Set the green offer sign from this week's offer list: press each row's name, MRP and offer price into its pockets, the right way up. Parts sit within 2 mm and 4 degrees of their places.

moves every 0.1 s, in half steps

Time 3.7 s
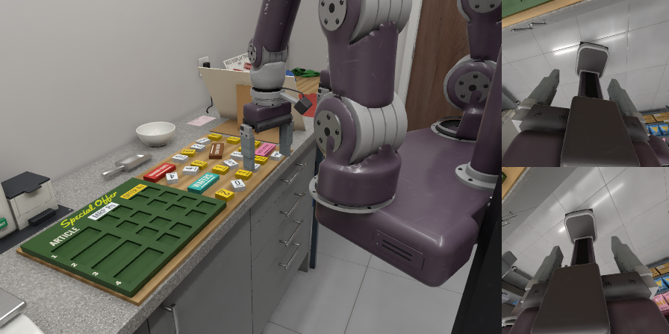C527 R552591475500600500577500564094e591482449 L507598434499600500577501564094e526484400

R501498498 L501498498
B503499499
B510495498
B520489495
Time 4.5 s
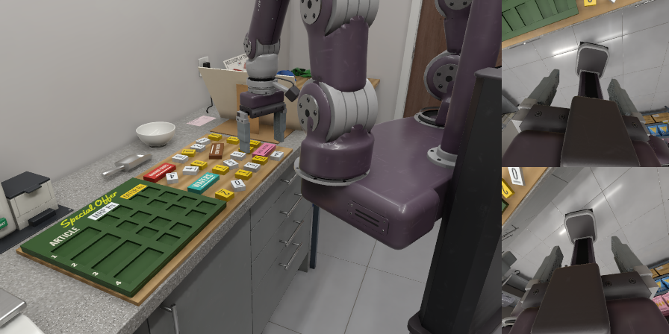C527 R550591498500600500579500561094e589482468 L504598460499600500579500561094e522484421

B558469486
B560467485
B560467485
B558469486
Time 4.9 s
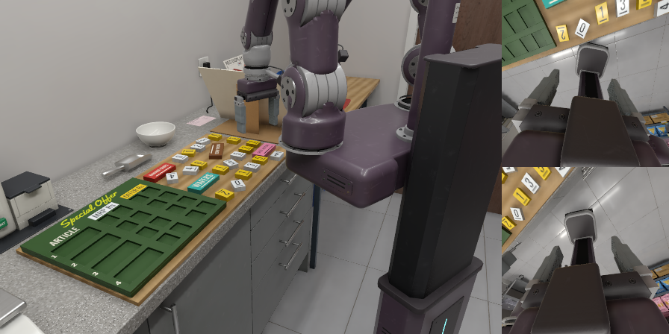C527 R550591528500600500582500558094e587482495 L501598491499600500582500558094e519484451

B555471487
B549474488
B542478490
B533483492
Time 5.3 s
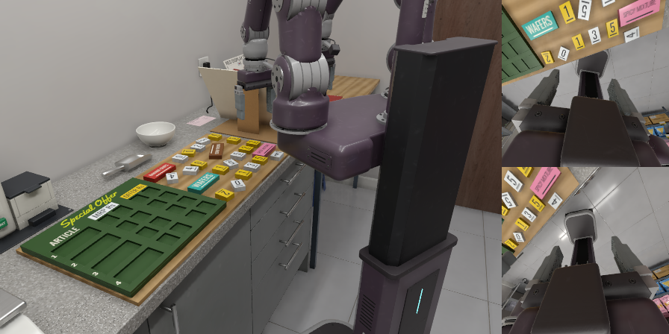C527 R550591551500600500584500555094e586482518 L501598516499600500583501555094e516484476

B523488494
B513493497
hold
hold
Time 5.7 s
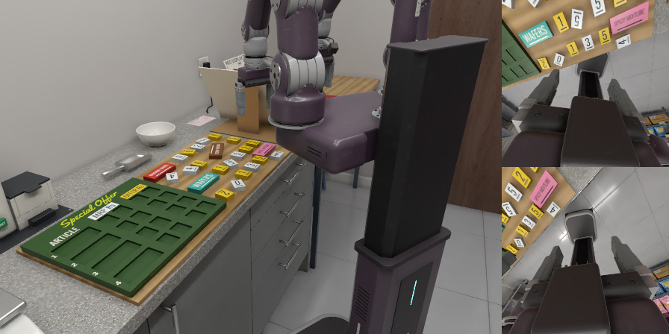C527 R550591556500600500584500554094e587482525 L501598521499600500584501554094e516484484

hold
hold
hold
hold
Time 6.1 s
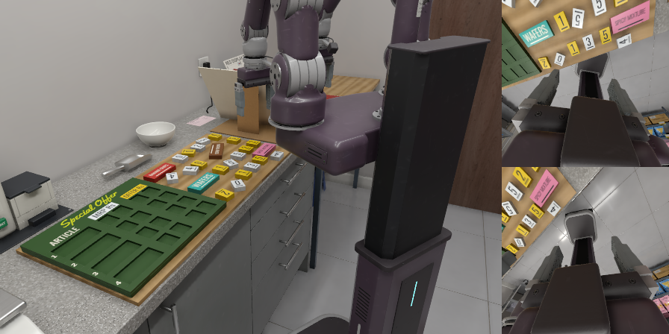C527 R550591556500600500584500554094e586482525 L500598521499600500584500554094e515484485

hold
hold
hold
R499490506502488501500
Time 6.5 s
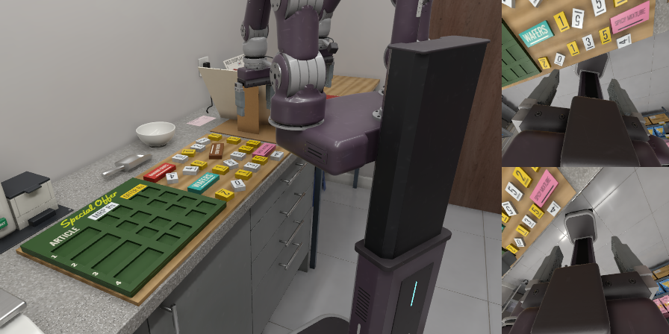C527 R550590556500600500584500555094e586482525 L500598521499600500584500554094e515484485

R498480520501472503500
R496468537502452505500
R493460549503434506500
R491456557506420506500
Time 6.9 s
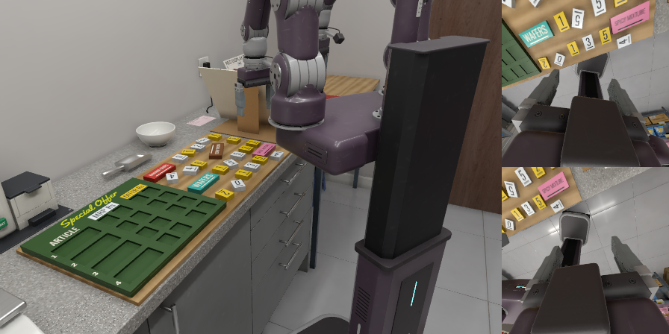C527 R549584564496600501556502583094e588481526 L500598521499600500584500554094e515484484

R489460560506414506500
R490466563509412505500
R490472563510412506500
R490476563510412506500
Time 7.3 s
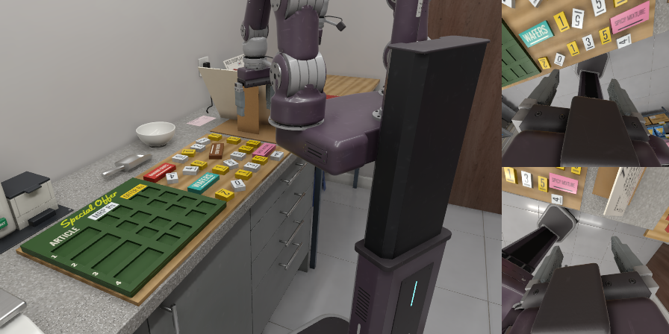C527 R546577578491600502496498600094e588482530 L500598521499600500584500554094e515484484

R492480564513412505500
R492486564515412506500
R490488563515412506500
R491492561516414504500
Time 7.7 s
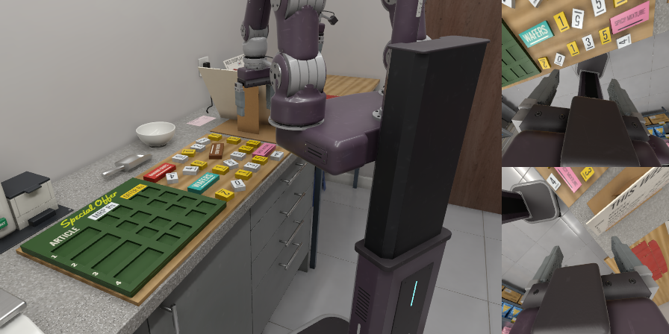C527 R543574592485599503437488577094e586485537 L500598521499600500584500554094e515484484

R491494561518414505500
R491496557518422505500
R493498549516434504500
R495498534512450502500
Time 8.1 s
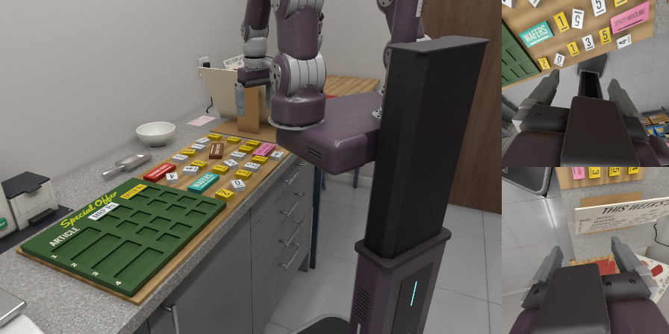C527 R542574603480598504408480533094e584488545 L500598521499600500584500554094e515484484

R497498521511468501500
R497498510506484501500
hold
hold
hold
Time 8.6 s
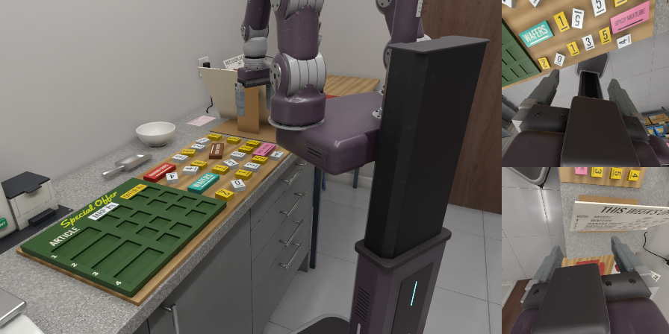C527 R541574605479598505405479522094e584490547 L500598521499600500584501554094e516484484

hold
R502498497
R503496495
hold
hold
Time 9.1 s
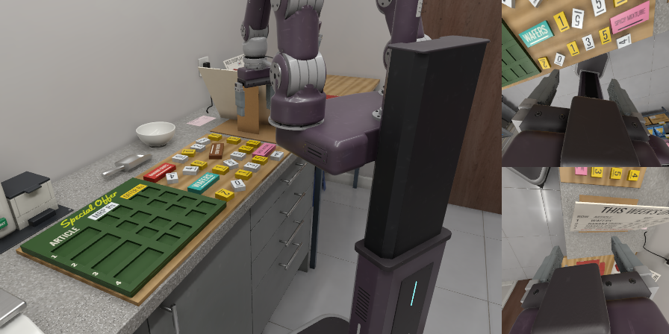C527 R541573605479598505405479522094e584489546 L500598521499600500584501554094e516484484

hold
R523498499500508500500 L494504494500492500460
R554498503498520499500 L486510492500480500460
R593498502497534498500 L476520486500464500473
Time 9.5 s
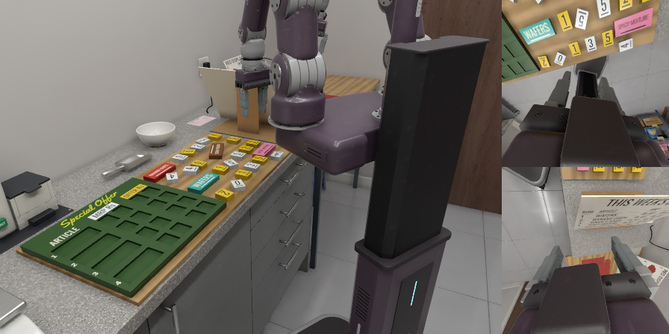C527 R548573606480598506407479531094e587488546 L498600520500600500578500562053e515484485

R623500498495546497500 L467528481500452500500
R644500489493556496500 L459532479500444500500
R649500480493560496500 L454536479501440503500
R646500469494562494500 L453538478501438503500
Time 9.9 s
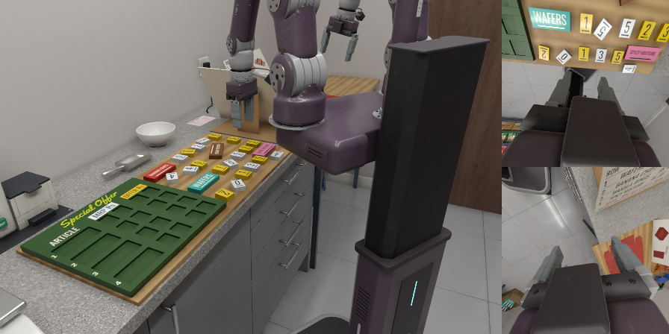C527 R578574604484598509427482566094e598484540 L490607516500600500547500588053e508488489

R642502460492564493500 L453538478499438502500
R634502454491564495500 L454538476500436500500
R626502447493562496500 L453540478501436503500
R617502439493562496500 L455540477501438503500
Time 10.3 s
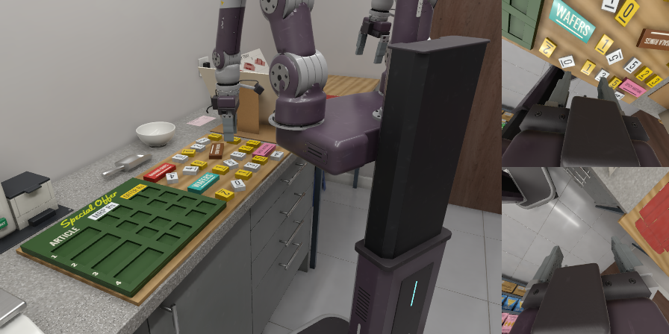C527 R605574595490599510463487592094e606481532 L480616512500600500503500600053e499493492

R609502433491562495500 L455540477499438502500
R600504428491564495500 L455542477500438500500
R592504426491564495500 L456542480501438503500
R583504425492562498500 L458542481501436503500
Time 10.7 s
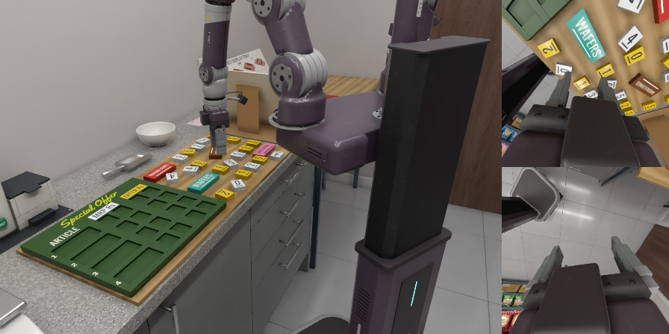C527 R626575581495600508508492599094e609479523 L471624508500600500459500591053e488500493

R578504422492562498500 L458544481499436502500
R572506421492564498500 L460546482500438500500
R565506422490564497500e500492479 L461548483501438503500
R559506423490562497500e501492482 L468544484501444503500
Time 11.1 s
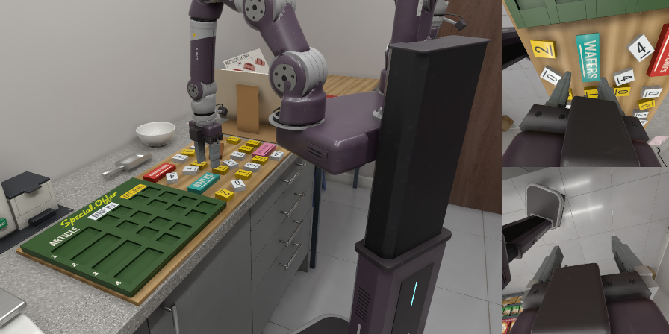C527 R640577565498600505551497586094e610478517 L463634504500600500423500564053e479509494

R555506423492562498500e501494487 L475540488499452502500
R546506430494558499500 L484530491500464500500
R539506442494550499500 L490520494500476500500
R529504457494536499500 L496510495501488503500
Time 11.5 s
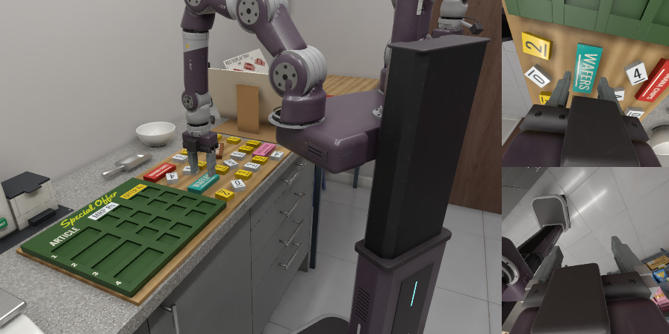C527 R649578552499600502580499560094e610477514 L460640502501600500410501545053e473515494

R520502472494524499500
hold
R505500496498504499500
hold
hold
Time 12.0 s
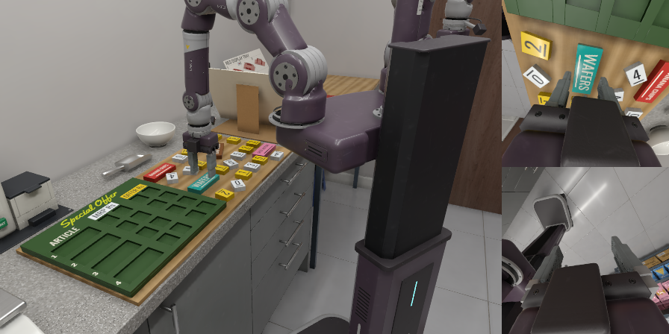C527 R651578550500600500584500554094e611477514 L460640502500600500410499544053e473516494

hold
R501500498
hold
L501498498
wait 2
L499514497
L499530497500502500500
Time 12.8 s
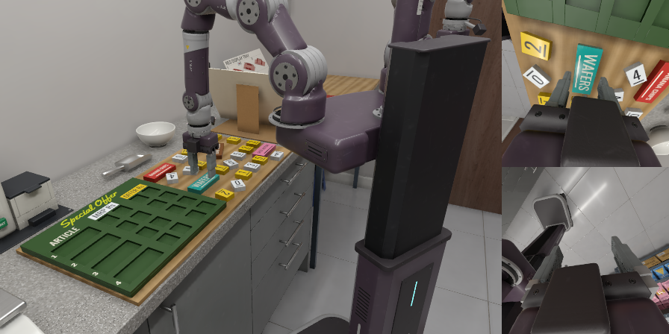C527 R651578550500600500584500554094e611477514 L460641502500600500410499544053e472516495

L501536498
L501530498
L501516498500500500500
L500504500500500500460
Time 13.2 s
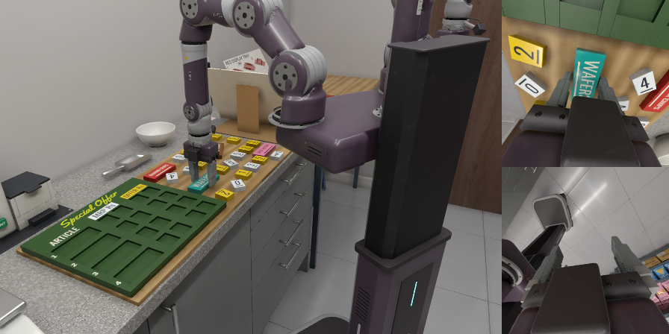C527 R651578550500600500584500554094e611477514 L460648502500600500411500545053e470522496

L501498498500500500460
L501498498500500500460
L501498498500500500490
L500494500500500500490
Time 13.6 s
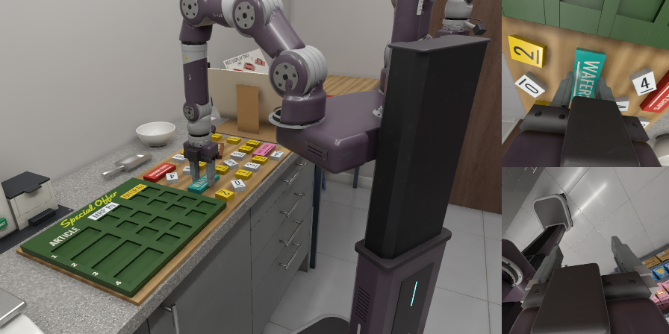C527 R651578550500600500584500554094e611477514 L460648502500600500411500545045e470522496

L500474500500500500490
L497452496
L487442486
L474446469
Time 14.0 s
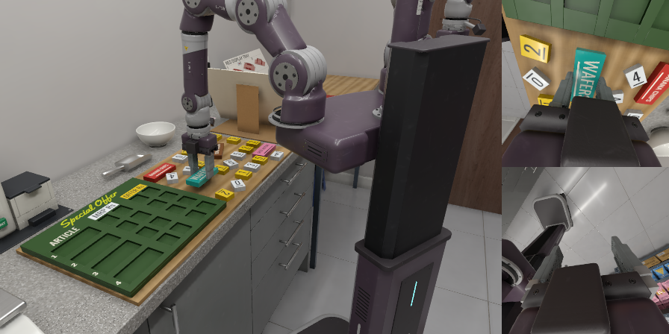C527 R651578550500600500584500554094e611477514 L459640501500600500411500545045e472515493

L454462447
L433476428
L415486414500498500500
L410492406
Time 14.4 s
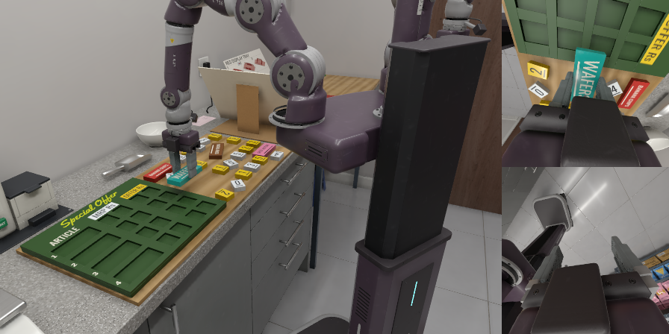C527 R651578550500600500584500554094e611477514 L447634487501600501410500545045e468511480

L410496403
L411500402
L410500403499500502500
L408500402
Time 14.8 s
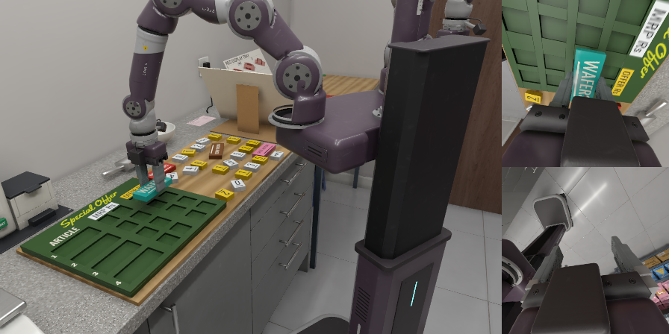C527 R651578550500600500584500554094e611477514 L428633466501600501410500544045e460515464

L408500402
L410502403
L410504403
L411508404
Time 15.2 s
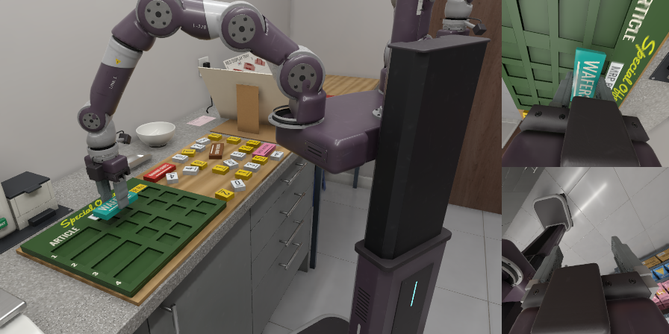C527 R651578550500600500584500554094e611477514 L410634446501600501410501544045e454524451

L419514411
L430520424
L450522447
L468522464
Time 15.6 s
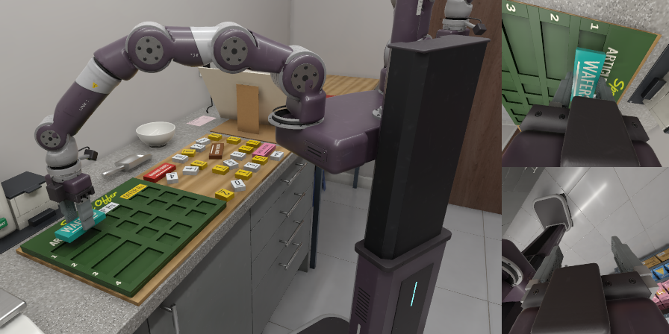C527 R651578549500600500584500554094e611477514 L396637429501600500410501544045e449539442

L485514482
hold
hold
hold
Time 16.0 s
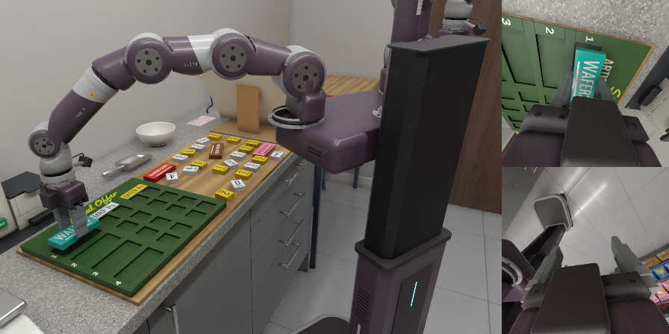C527 R651578550500600500584500554094e611477514 L394639427500600500410500544045e449543441

hold
hold
hold
L501498503
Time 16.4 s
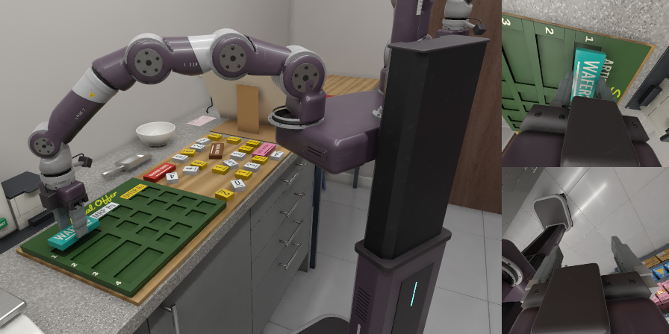C527 R651578550500600500584500554094e611477514 L394639427500600500410500544045e449543441

hold
hold
L502496501502500501500
hold
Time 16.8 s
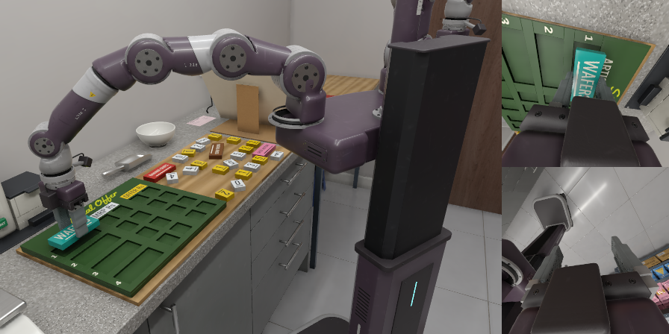C527 R651578550500600500584500554094e611477514 L394639427500600500410500544045e449543441

L505500496
L508506491
L508508491
L505506496
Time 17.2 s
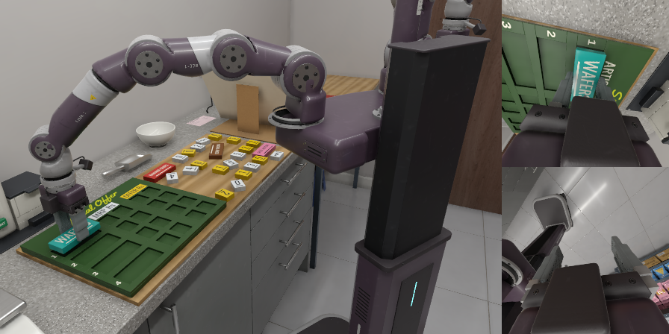C527 R651578550500600500584500554094e611477514 L395641426500600501410500544045e449544440

L503506499
L503510502
L503512502
L502514501
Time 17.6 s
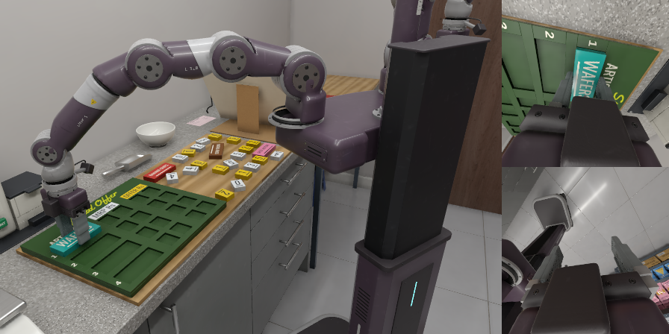C527 R651578550500600500584500554094e611477514 L395643426500600501410500544045e449546440

L502510501
L502504501
hold
hold
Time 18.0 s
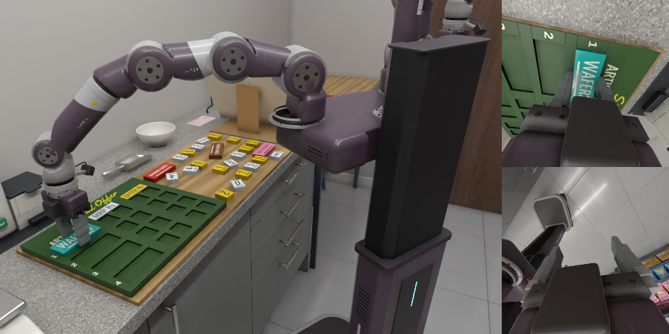C527 R651578550500600500584500554094e611477514 L395644425500600500410500544045e449547440

L502504501500500500514
L502504501500500500507
L502496501
L502470501
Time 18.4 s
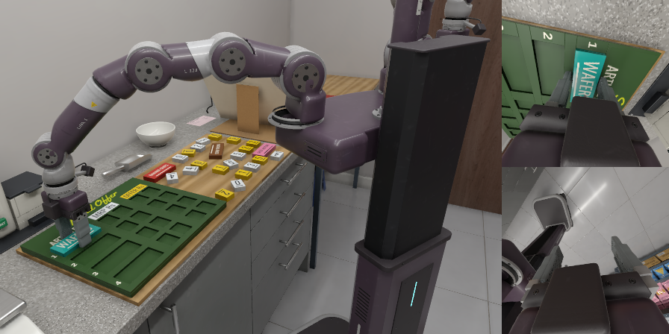C527 R651578550500600500584500554094e611477514 L395644425500600500410500544052e449547440

L505448503502498501500
L511446518502496501500
L520462534501492498489
L530476561499484497500
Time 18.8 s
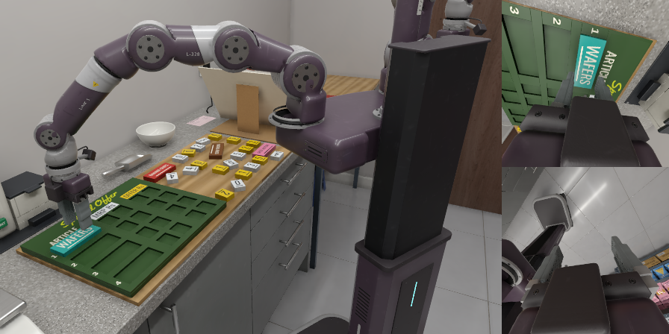C527 R651578550500600500584500554094e611477514 L397635430500600500408500540041e450537442

L541484583499478497500
L552490600500474500500
L557494607500472500500
L559494611501472498500
